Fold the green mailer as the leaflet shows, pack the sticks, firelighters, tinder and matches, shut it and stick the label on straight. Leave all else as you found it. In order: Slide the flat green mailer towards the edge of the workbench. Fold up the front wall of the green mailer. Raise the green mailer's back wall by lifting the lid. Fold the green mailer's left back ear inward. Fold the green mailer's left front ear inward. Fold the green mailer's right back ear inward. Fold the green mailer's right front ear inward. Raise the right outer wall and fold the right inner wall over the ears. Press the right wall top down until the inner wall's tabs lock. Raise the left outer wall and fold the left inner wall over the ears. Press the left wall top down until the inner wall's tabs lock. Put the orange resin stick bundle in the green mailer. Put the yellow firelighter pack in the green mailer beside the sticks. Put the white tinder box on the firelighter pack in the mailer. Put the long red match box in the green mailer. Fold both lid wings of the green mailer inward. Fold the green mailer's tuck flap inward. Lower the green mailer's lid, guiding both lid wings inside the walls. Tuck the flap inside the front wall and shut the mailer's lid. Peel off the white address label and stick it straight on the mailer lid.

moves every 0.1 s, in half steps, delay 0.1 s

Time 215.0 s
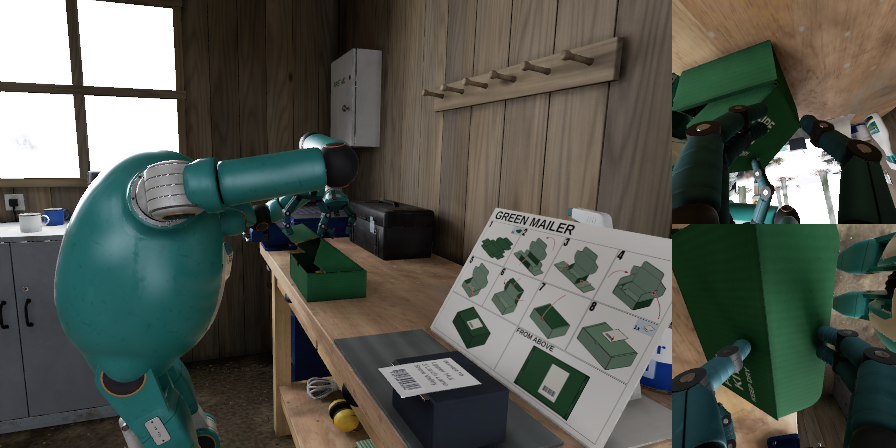C509 R479547548491600498404491473069t500456646i512542647m488542647e499501477 L505556586511576436599487502033t500526646i512476646m488475647e434548631

Rt500501500 L573548461488480540500
L551570475470492518500
L528582482459502497500
L517574469465504490500
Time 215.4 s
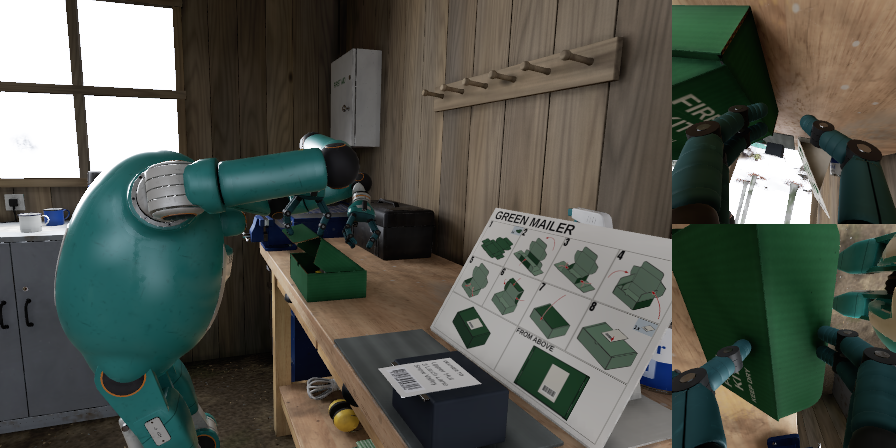C509 R479547548491600498404491473069t500456646i512542647m488542647e499501477 L520568578497569428597519513033t500526646i512476646m488475647e449543617

R498504501501500497500 L515554449479502492500
R497516499506498481500 L513536430490502495500
R497530499510498465500 L508528423
R503534501510500461500t500501500 L507520432
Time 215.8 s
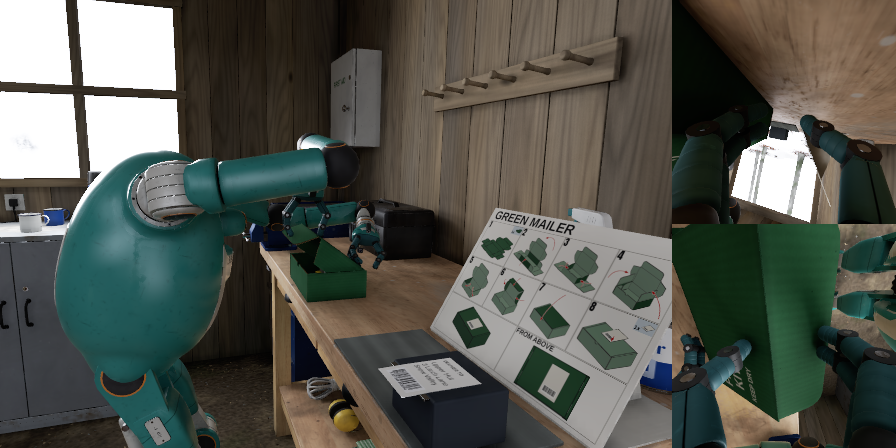C509 R479548548497600500404497472069t500457646i512543647m488542647e499501477 L523578567498558418598516509033t500526646i512476646m488475647e450549611

R509532503510500467500 L506516448
R516526505508498479500i500499500 L498508467
R523524507504500488500 L491504484
R528524508501500497500 L492502496
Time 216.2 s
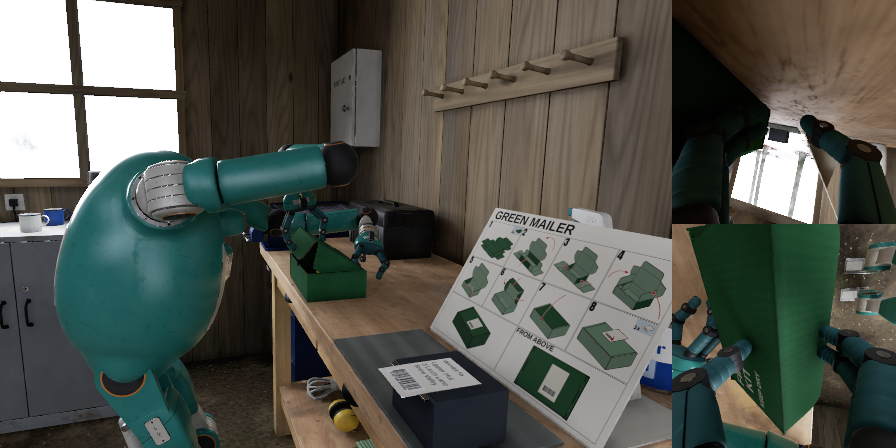C509 R481555549522597508407523472069t500457646i512544647m488543647e499501477 L524581555499558418598515509033t500526646i512476646m488475647e450553606

R526520508499500504500t500499500i500498500
R516512505i500497500m500498500
R507504502 Li500498501
Ri500496500m500497500 Li500497501
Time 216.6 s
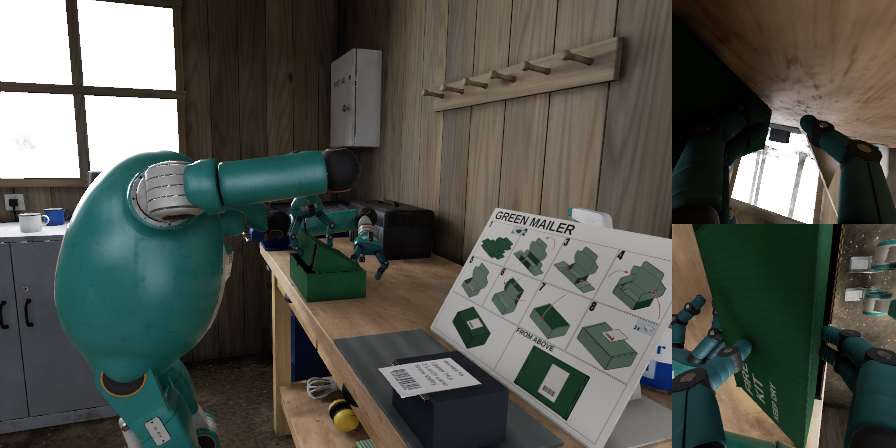C509 R486558550521598507406522472070t500457646i512544646m488544647e500503476 L523581555498558418598516509032t500526646i512477646m488476647e450553606

hold
R502502499m500496500
R497512499499500498500i500495500
R493520498 Li500497500
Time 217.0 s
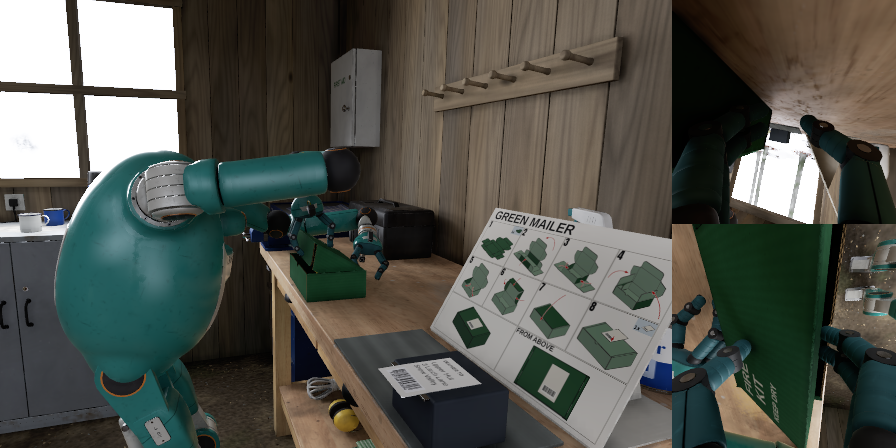C509 R486559550521598507406522472070t500456646i512544646m488543647e500504476 L523581555498558418598516508032t500526646i512476647m488476647e450553606

R491522497
R488522496499500504500t500502500
Ri500497500
Rt500508500i500495500m500495500
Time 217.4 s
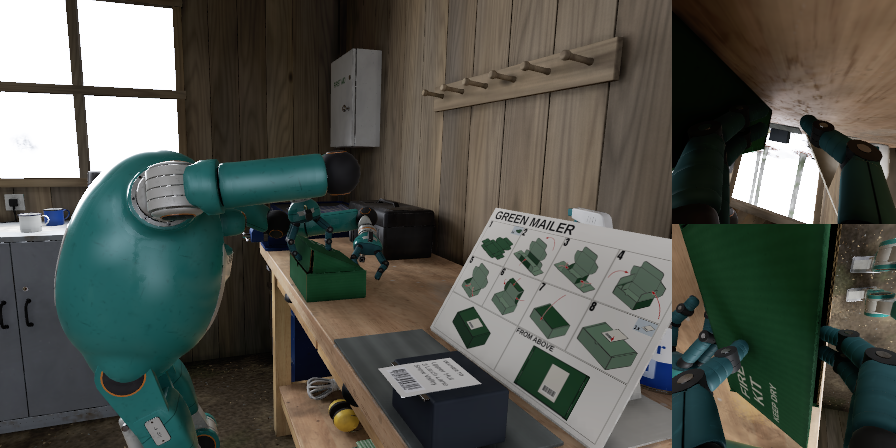C509 R483562549521598507406522472072t500454645i512543646m488543647e500505477 L523581555498558418598516508033t500526646i512476647m488476647e451553606

hold
hold
Rt500507500
R499504498496500508500 Li500497499
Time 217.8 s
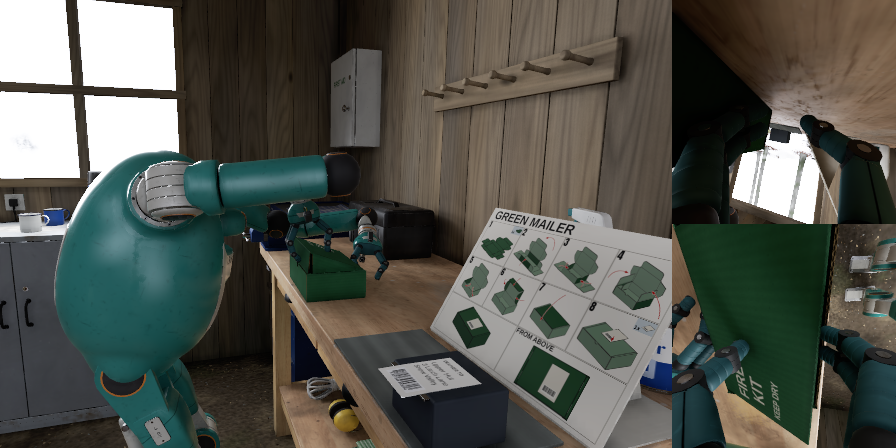C509 R483562549521597507407522472072t500455645i512543647m488543647e500505477 L523581555498558418598516508033t500526646i512476647m488476647e450553606

R497502499492500526500
R496502499487500542500
R495510497486500547500t500507500e501522502
R493516498490500539500t500509500i500494500m500494500
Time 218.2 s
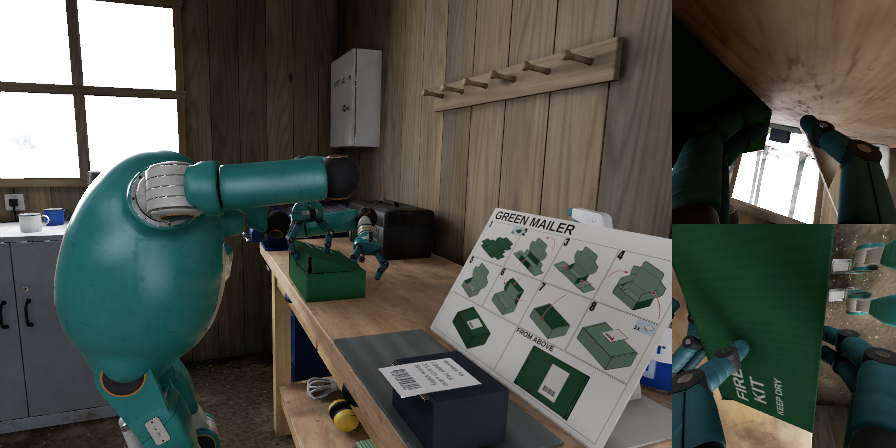C509 R483562549506600502404506472071t500455645i512543647m488543647e500507476 L523581555498558418598516508033t500526646i512475646m488476647e450553606

R493514498493500523500t500510500i500493500
R495508497t500509500 Li500499501
Rt500497501i500504500m500504500
R497502499499500504500t500494501
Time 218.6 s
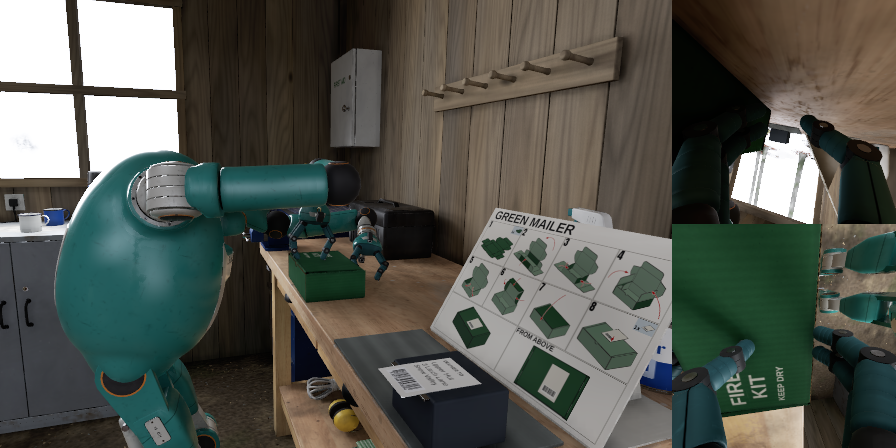C509 R482564549489599497405489472058t500462645i512537647m488537647e500510477 L523581555498558418598515509034t500526646i512473646m488476647e450553606

Rt500493501 Li500501500
Rt500493500
R500500500500500500500t500493500 Li500501500
Li500501500
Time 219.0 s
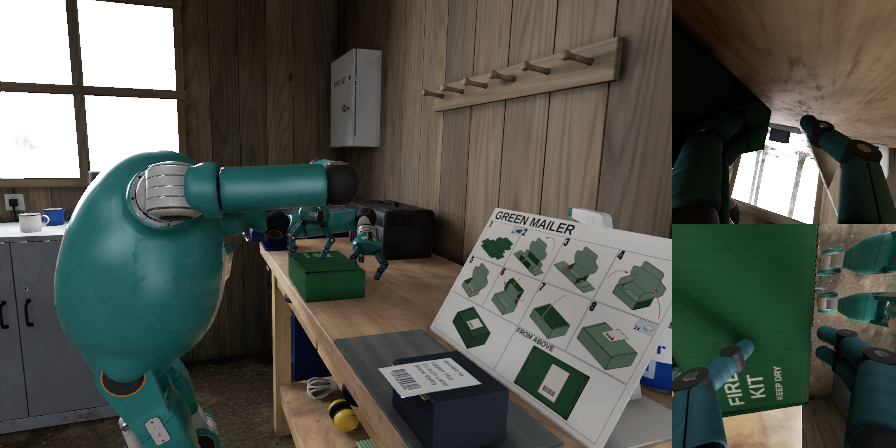C509 R482564549488599497405488472066t500459646i512542647m488542647e500510477 L523581555498558418598515509034t500526646i512474647m488476647e450553606

Rt500496500
Li500501500
Rt500499500
hold
R500502500t500501500
R501504502499500503500t500502500
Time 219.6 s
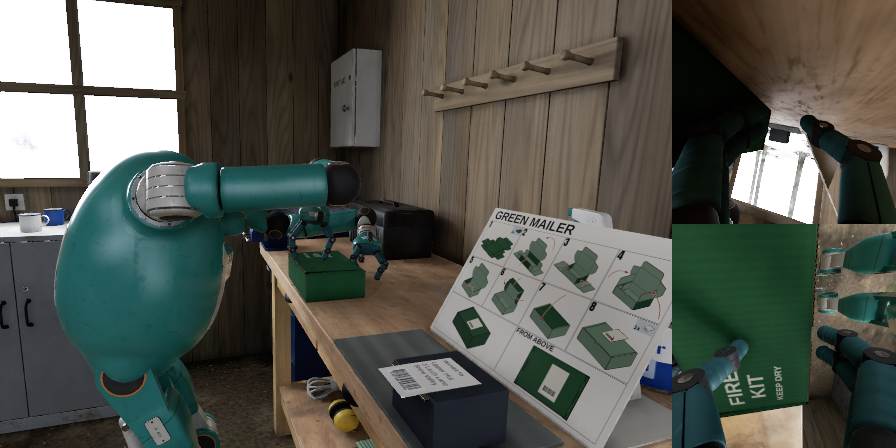C509 R482564549488599497405488472072t500453646i512542647m488542647e500510477 L523581555499558418598515509033t500526646i512475647m488476647e450553606

hold
Rt500502500
Rt500503500
hold
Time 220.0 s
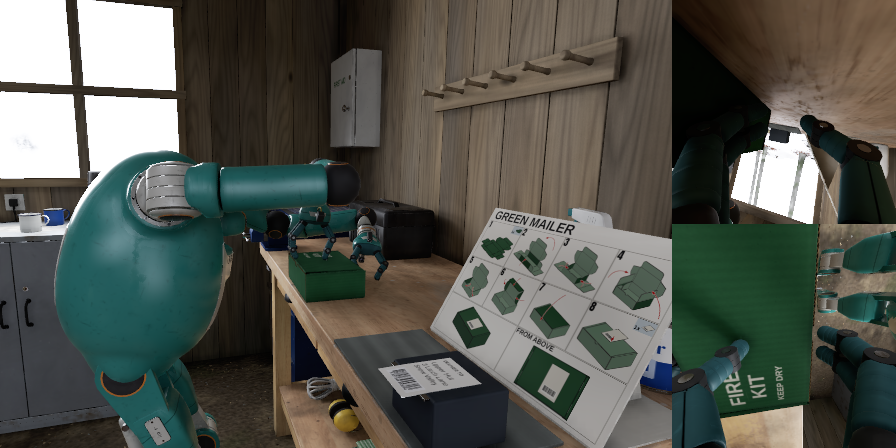C509 R482564549488599497405487472070t500454645i512542647m488542647e500510477 L523581555498558418598515509033t500526646i512475647m488476647e450553606

Rt500503500
R496508499t500503500
R496514499t500504500
R496514499
hold
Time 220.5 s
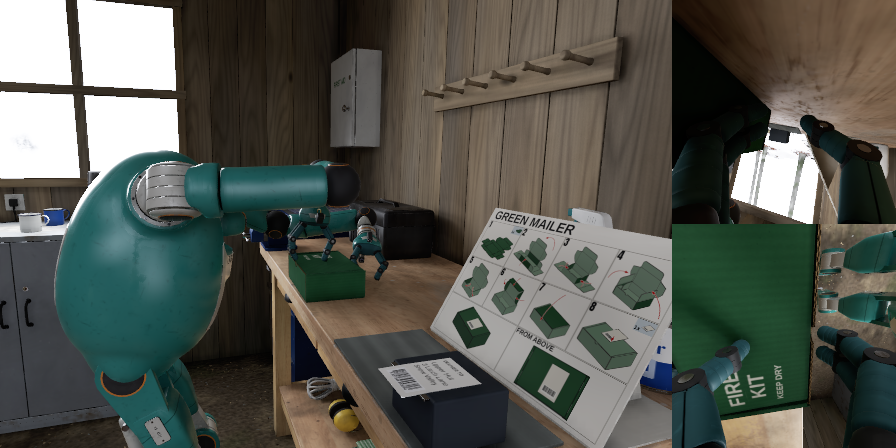C509 R482565549488599497405488472069t500455645i512542647m488542647e500511477 L523581555499558418598515509033t500526646i512475647m488476647e450553606

Rt500504501
hold
R497506497 L501498502
R494478494 L508474510
R489444487t500504500 L518440523
R489418487t500500499 L521422531
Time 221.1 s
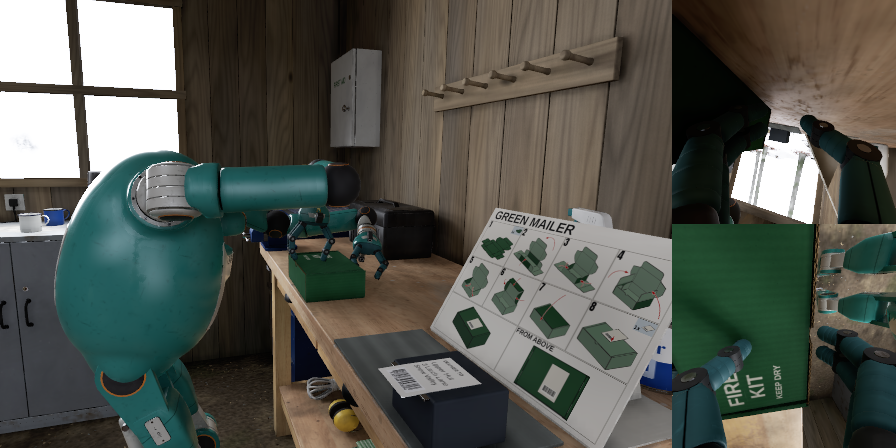C509 R481562548488599497405487472066t500458646i512542647m488542647e500508476 L524578556498558418598515509033t500526646i512475647m488476647e452549607

R489418485t500498500 L518424534
R494444489 L515428539
Rt500498500 L511430541
L507454527
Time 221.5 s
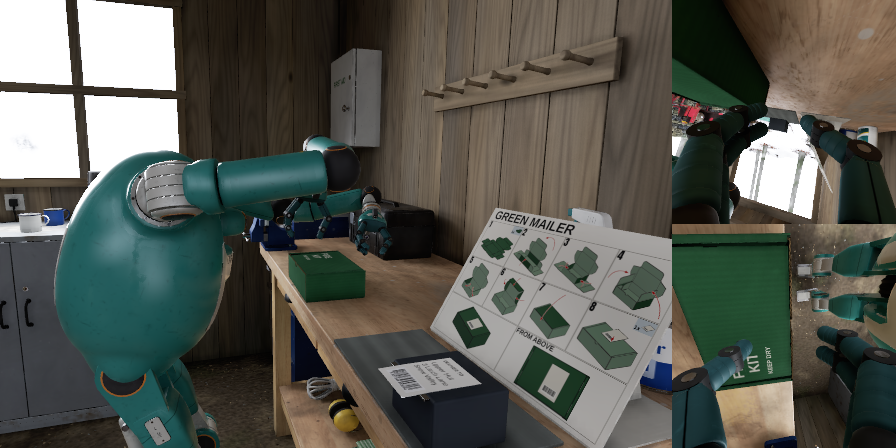C509 R479547545487599497405487472068t500457646i512542647m488542647e500502475 L528561565499558418598515509033t500526646i512475647m488476647e456537608

L503482509
hold
hold
hold
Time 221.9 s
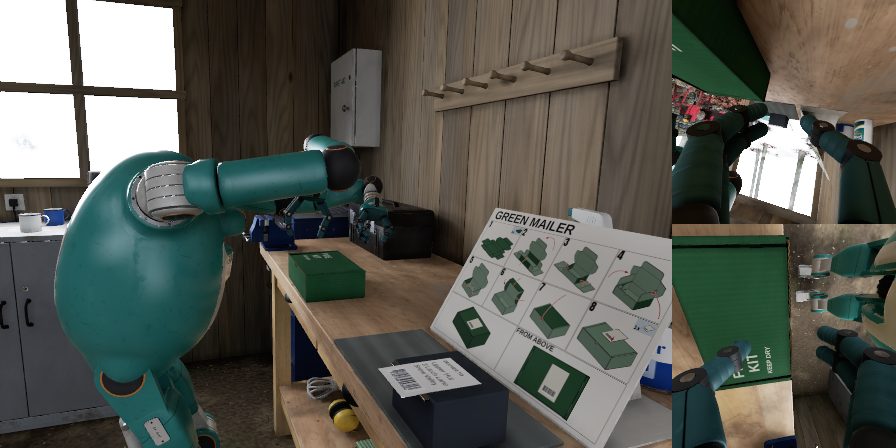C509 R479547545487599497405487472068t500456645i512542647m488542647e500502475 L529556567498558418598515509033t500526646i512475647m488476647e456535609

B494501493
B482504479
B468508462
B456512448
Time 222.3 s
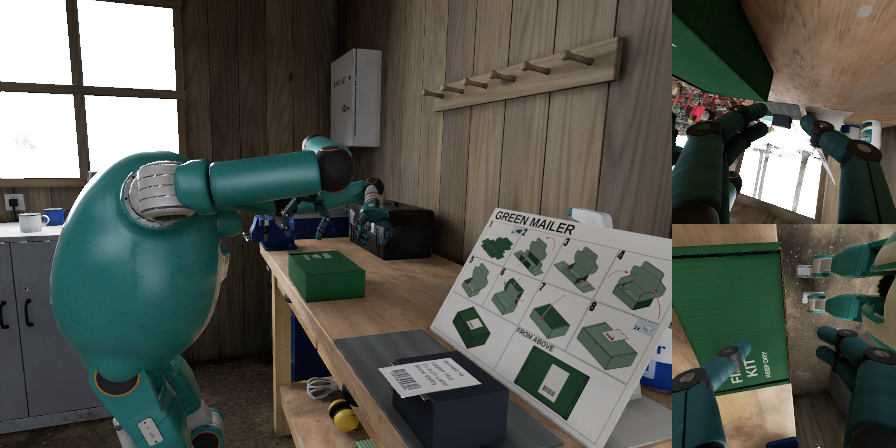C509 R475548540486599498403486478068t500456645i512542647m488542647e490502468 L525557558493558419599516503033t500526646i512475647m488476647e455535604

B448514439
B446515435
B448515437
B453513444
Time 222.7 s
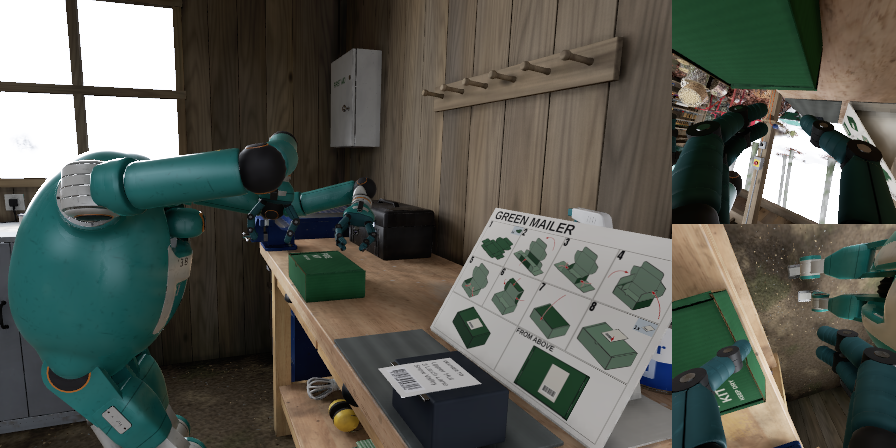C509 R455547525487599500401487494068t500456645i512542647m488542647e464502454 L508556535480558421598515486033t500526646i512475647m488476647e449535594

B463510455
R503500501 L503502501 B476507470
B490503487
hold
